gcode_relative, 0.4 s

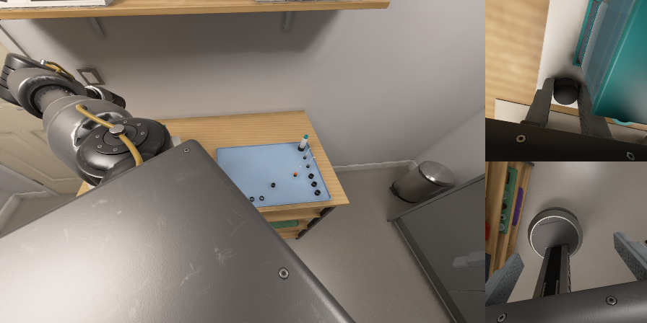R 408 -204 413, 0 0 -100, 0 -100 0, 110. L 43 793 93, 0 0 -100, 85 -52 0, 30. Base. Head 52 54. Camera 96 60 751, 37 46 -81, 78 -62 0

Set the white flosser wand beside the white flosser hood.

T2 G91 G1 X-0.2 Y-0.2 Z5.6 A0.0 B0.0 C0.0 S39.0
